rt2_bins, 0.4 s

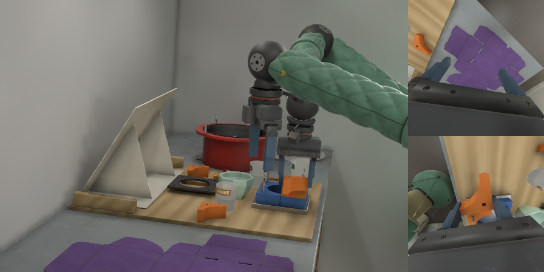R 644 -67 106, 0 0 -100, 96 -28 0, 65. L 823 199 234, 0 0 -100, 0 100 0, 110. Base. Camera 1236 1571 576, -20 -96 -21, -98 19 7

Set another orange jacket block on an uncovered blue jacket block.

0 142 105 153 129 128 215 128 129 128 128 128 128 128 0 128 128 128
